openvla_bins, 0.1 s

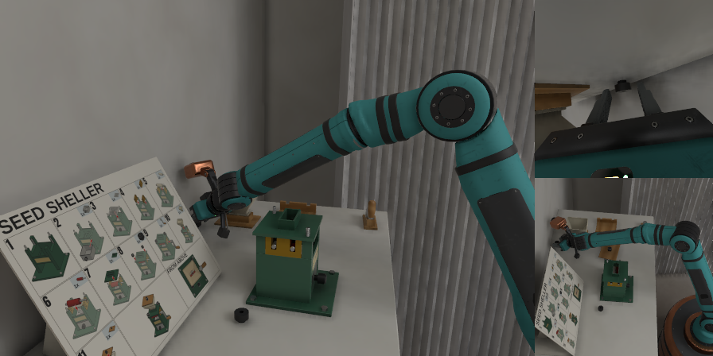R -206 125 1186, -55 41 73, -74 16 -65, 46. Camera 446, 1 -97 -25

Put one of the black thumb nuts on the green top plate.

128 128 128 128 128 128 106
